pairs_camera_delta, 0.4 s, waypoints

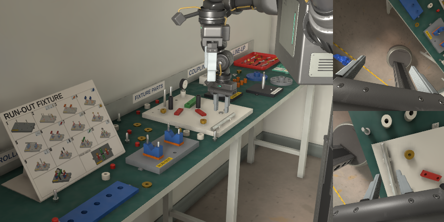R 229 -9 1953, 0 93 37, -83 -20 52, 38. L 111 -106 1194, 0 93 37, 2 -37 93, 110. Base. Camera 781, 0 -93 -37

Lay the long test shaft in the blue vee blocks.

R: position x=+13 y=+17 z=+28 rotation rx=+0.0 ry=+0.0 rz=+0.2 grip=-6 | L: position x=+0 y=+0 z=+0 rotation rx=+0.0 ry=+0.0 rz=+0.0 | base forward=+0 left=+0 turn_left=+0.0
